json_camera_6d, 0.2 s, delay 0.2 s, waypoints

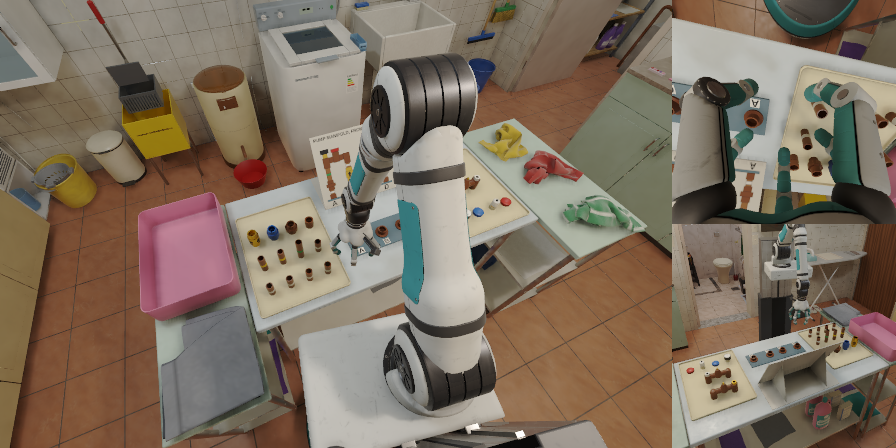R 58 77 945, 1 57 82, -94 -29 20, 90, tips 0 -59 147, 48 -16 147, 30 41 147, -29 41 147, -48 -16 147. Base. Camera 978, 0 -57 -82
{"arm": {"position": [0.058, 0.077, 0.945], "rotation": [-0.351, 0.771, -0.531, -0.936, -0.286, 0.204], "gripper": 0.090, "thumb": [0.000, -0.059, 0.147], "index": [0.048, -0.016, 0.147], "middle": [0.030, 0.041, 0.147], "ring": [-0.029, 0.041, 0.147], "little": [-0.048, -0.016, 0.147]}, "base": [0.000, 0.000, 0.000]}

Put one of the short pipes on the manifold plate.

{"arm": {"position": [-0.020, 0.108, 0.977], "rotation": [-0.455, 0.732, -0.508, -0.891, -0.375, 0.258], "gripper": 0.057, "thumb": [0.000, -0.043, 0.147], "index": [0.031, -0.010, 0.147], "middle": [0.019, 0.025, 0.147], "ring": [-0.018, 0.025, 0.147], "little": [-0.031, -0.010, 0.147]}, "base": [0.000, 0.000, 0.000]}
